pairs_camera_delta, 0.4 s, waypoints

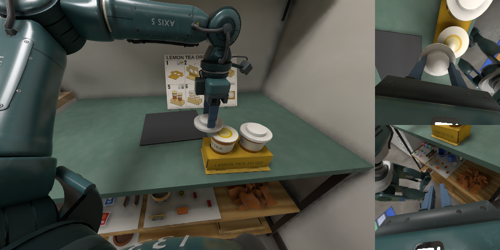R 432 222 172, -71 21 67, 51 -50 70, 14. L 64 -23 373, -1 80 61, 7 60 -79, 55. Base. Head 24 36. Camera 358, 0 -81 -59

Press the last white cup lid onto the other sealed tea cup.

R: position x=+0 y=+0 z=+0 | L: position x=+20 y=+19 z=-18 rotation rx=-0.2 ry=+0.1 rz=-0.1 grip=-6 | base forward=+0 left=+0 turn_left=+0.0
